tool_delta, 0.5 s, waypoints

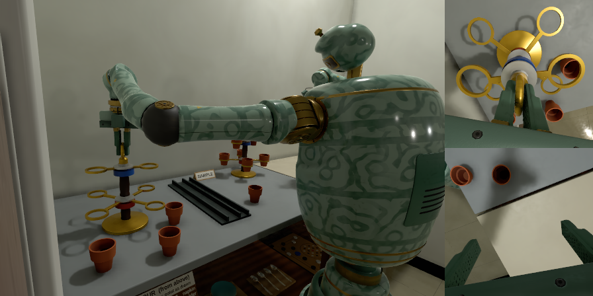R 466 91 1201, 0 100 1, -50 -1 87, 110. L -295 167 727, -1 100 1, 100 1 10, 12. Base. Camera 408, 1 20 98, 100 -4 0

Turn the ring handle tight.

R499500500 L501502500500500501535 B500500500
